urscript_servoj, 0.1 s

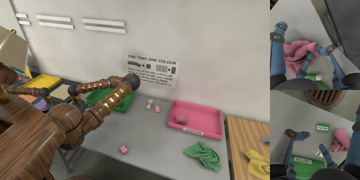R joints 25 101 -100 134 91 -75 43, 420 6 984, 0 0 -100, 43 90 0, 50, tips 0 -35 179, 146 0 157, 0 34 179, -144 0 159. L joints 79 87 -115 128 75 -65 -26, 481 350 834, 3 -14 -99, -23 96 -14, 7, tips 0 11 178, 118 0 176, 0 -15 179, -128 0 172. Torso joints 318. Base. Camera -247 -685 1908, 75 28 -60, 34 -94 -1
servoj([0.4338, 1.7576, -1.7474, 2.3318, 1.5836, -1.3147, 0.7511]) # right
rq_move(190) # right
set_thumb([0.000, -0.035, 0.179]) # right
set_index([0.146, 0.000, 0.157]) # right
set_middle([0.000, 0.034, 0.179]) # right
set_ring([-0.144, 0.000, 0.159]) # right
servoj([1.3776, 1.5217, -2.0153, 2.2330, 1.3097, -1.1320, -0.4457]) # left
rq_move(246) # left
set_thumb([0.000, 0.011, 0.178]) # left
set_index([0.118, 0.000, 0.176]) # left
set_middle([0.000, -0.015, 0.179]) # left
set_ring([-0.128, 0.000, 0.172]) # left
set_torso([0.318])
set_base([0.000, 0.000, 0.0000])

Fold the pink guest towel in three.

set_middle([0.000, 0.035, 0.179]) # right
set_ring([-0.146, 0.000, 0.158]) # right
servoj([1.3791, 1.5408, -1.9952, 2.2411, 1.3313, -1.1405, -0.4643]) # left
rq_move(255) # left
set_thumb([0.000, -0.002, 0.170]) # left
set_index([0.115, 0.000, 0.177]) # left
set_middle([0.000, 0.009, 0.164]) # left
set_ring([-0.129, 0.000, 0.171]) # left
